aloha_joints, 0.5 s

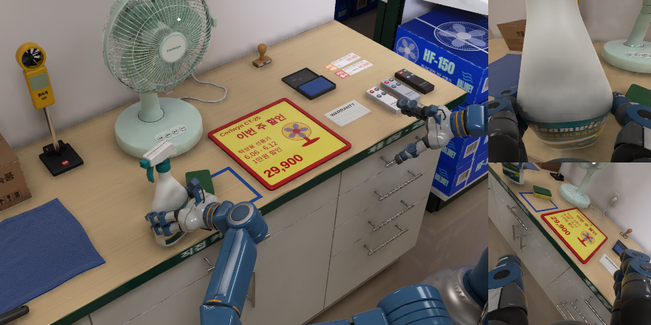R joints 20 0 -11 140 95 39 -86, 423 -243 1099, 78 44 -45, 61 -69 38, 115, tips 0 -72 116, 15 70 117, -15 70 117. L joints 63 88 83 115 9 -73 -15, 628 289 1010, 90 29 -32, 30 -95 0, 96, tips 0 55 116, 14 -63 119, -17 -63 118. Torso joints 199. Camera -249 735 1995, 60 -45 -66, -60 -80 -1
[1.105, 1.529, 1.442, 2.001, 0.151, -1.269, -0.256, 0.83, 0.000, 0.055, 0.116, 0.014, -0.063, 0.119, -0.017, -0.063, 0.118, 0.348, 0.005, -0.190, 2.452, 1.653, 0.677, -1.503, 1.00, 0.000, -0.072, 0.116, 0.015, 0.070, 0.117, -0.015, 0.070, 0.117, 0.199]

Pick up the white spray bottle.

[1.069, 1.439, 1.553, 2.019, 0.292, -1.328, -0.308, 0.70, 0.000, 0.031, 0.114, 0.015, -0.047, 0.122, -0.015, -0.043, 0.120, 0.349, 0.003, -0.191, 2.453, 1.650, 0.679, -1.502, 1.00, 0.000, -0.072, 0.116, 0.015, 0.070, 0.117, -0.015, 0.070, 0.117, 0.199]
